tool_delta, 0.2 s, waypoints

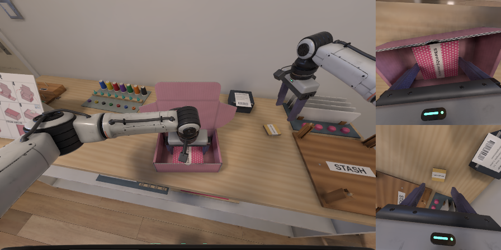R 418 401 436, 21 98 1, -5 0 100, 86. L 0 520 305, 0 98 21, -100 0 0, 127. Base. Head 0 49. Camera 539, 0 75 66, 100 0 0

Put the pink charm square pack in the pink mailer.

R500499500 L500500498501500500501 B500500501 E499500
